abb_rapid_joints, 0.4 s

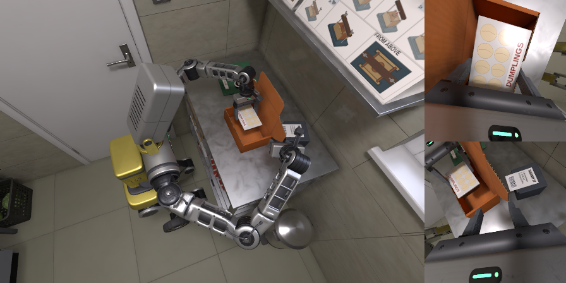R joints 89 49 -55 86 -74 83 -23, 531 -183 208, 32 63 -71, 89 -45 0, 56. L joints 100 22 -79 74 -74 92 -37, 506 43 129, 0 -30 -95, -100 4 -1, 94. Torso joints 277. Base. Camera 129 -431 933, 18 43 -88, 93 -38 0
T_ROB_R: MoveAbsJ [88.6,49.2,-55.0,85.8,-74.3,82.8,-23.2], vmax, fine, tool0;
T_ROB_R: g_MoveTo 55.6;
T_ROB_L: MoveAbsJ [100.2,22.3,-79.4,74.3,-74.0,92.1,-36.7], vmax, fine, tool0;
T_ROB_L: g_MoveTo 93.6;
Set_torso [276.9];
Set_base [0.0,0.0,0.0];

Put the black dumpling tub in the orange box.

T_ROB_L: MoveAbsJ [97.3,22.8,-80.5,76.2,-75.9,89.1,-36.5], vmax, fine, tool0;
T_ROB_L: g_MoveTo 83.6;
